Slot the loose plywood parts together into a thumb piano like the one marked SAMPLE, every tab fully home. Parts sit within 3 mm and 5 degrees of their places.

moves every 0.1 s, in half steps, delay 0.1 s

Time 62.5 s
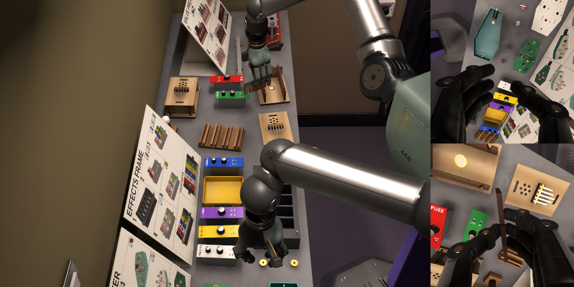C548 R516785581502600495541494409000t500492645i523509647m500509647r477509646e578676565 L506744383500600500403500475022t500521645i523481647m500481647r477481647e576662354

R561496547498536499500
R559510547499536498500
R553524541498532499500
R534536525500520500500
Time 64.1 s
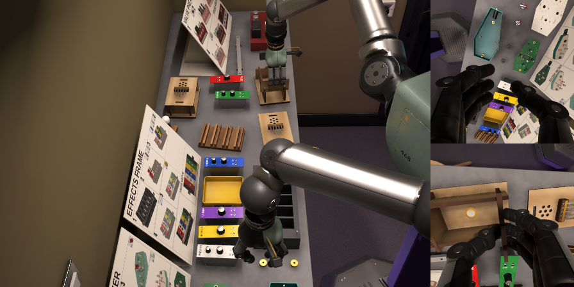C548 R531801594501600491508491401000t500492645i523508647m500509647r477509646e585683569 L506744383500600500403500475022t500521645i523481647m500481647r477481647e576662354

R502548499
R502540499
R502526501
hold
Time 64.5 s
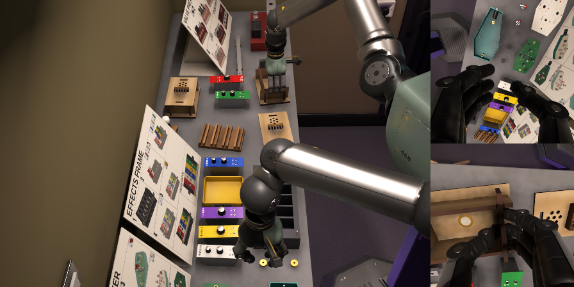C548 R531811594500600490508490401000t500492645i523508647m500509647r477509646e582688570 L506744383500600500403500475022t500521645i523481647m500481647r477481647e576662354

R504502499
hold
hold
R504500499t500522488i500486494m500485494r500487494
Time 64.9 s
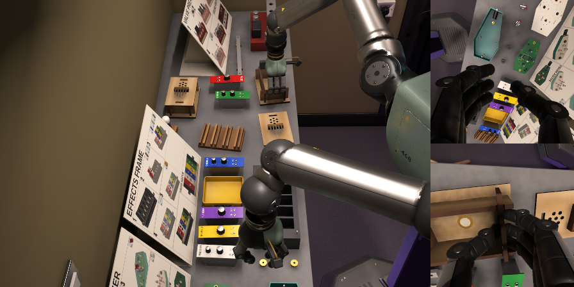C548 R531811594500600490508490401000t500492645i523508647m500509646r477509646e581689570 L506744383500600500403500475022t500521645i523481647m500481647r477481647e576662354

R502498499t500508497i500495498m500495498r500495498
R502496499t500499500i500501500m500501500r500501500
Re501508502
hold
Rt500500499i500501500m500500499r500501500
